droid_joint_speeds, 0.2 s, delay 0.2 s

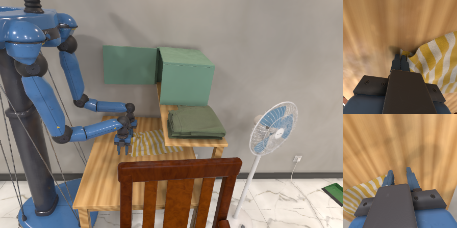R joints -28 5 91 0 -96 121, 421 -34 52, 0 0 -100, -100 6 0, 36. L joints 1 2 87 0 -86 80, 454 219 13, 5 -1 -100, 99 -15 5, 6. Torso joints 726. Base. Camera 528 -1119 932, 14 87 -47, 99 -10 10

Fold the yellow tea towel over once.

[0.00, 0.00, 0.00, 0.00, 0.00, 0.00, 0.62, 0.00, 0.00, 0.00, 0.00, 0.00, 0.00, 0.99, 0.000, 0.000, 0.000, 0.00]
